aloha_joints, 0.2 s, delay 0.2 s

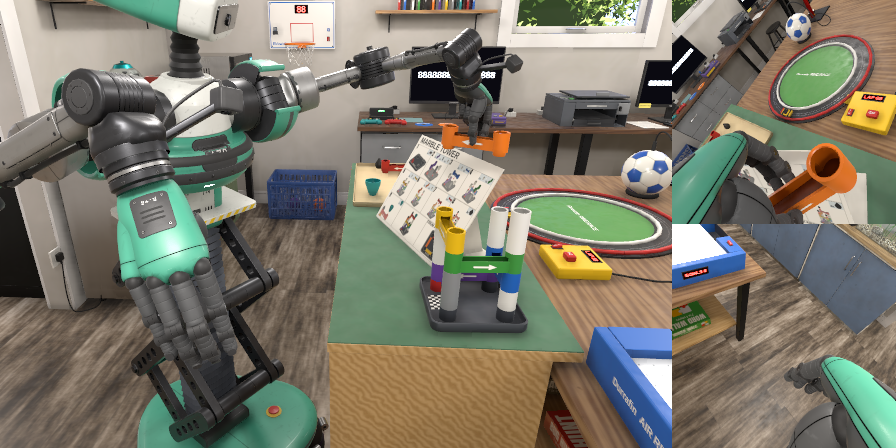R joints 78 63 -48 92 -110 91 -123, 560 -349 1074, -8 33 -94, 85 -47 -24, 96, tips 15 -12 123, 21 106 124, 4 106 125, -13 107 122, -28 104 102. L joints 124 62 -105 90 68 -116 112, 497 442 1106, 0 0 -100, 8 -100 0, 21, tips 15 -27 124, 23 -63 125, 6 -63 125, -10 -43 56, -22 -42 51. Torso joints 256. Base. Camera 926 -592 1338, -58 71 -38, 77 63 0
[2.158, 1.074, -1.834, 1.577, 1.195, -2.029, 1.949, 0.22, 0.015, -0.027, 0.124, 0.023, -0.063, 0.125, 0.006, -0.063, 0.125, -0.010, -0.043, 0.056, -0.022, -0.042, 0.051, 1.353, 1.099, -0.840, 1.603, -1.919, 1.581, -2.147, 1.00, 0.015, -0.012, 0.123, 0.021, 0.106, 0.124, 0.004, 0.106, 0.125, -0.013, 0.107, 0.122, -0.028, 0.104, 0.102, 0.256, 0.000, 0.000, 0.000]

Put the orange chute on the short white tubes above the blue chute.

[2.174, 0.700, -2.082, 1.241, 1.560, -2.031, 2.401, 0.06, 0.017, -0.050, 0.117, 0.022, -0.051, 0.122, 0.006, -0.052, 0.120, -0.010, -0.043, 0.056, -0.021, -0.041, 0.052, 1.353, 1.099, -0.840, 1.604, -1.919, 1.581, -2.146, 1.00, 0.015, -0.012, 0.123, 0.021, 0.106, 0.124, 0.004, 0.106, 0.125, -0.013, 0.107, 0.122, -0.028, 0.104, 0.102, 0.256, 0.000, 0.000, 0.000]
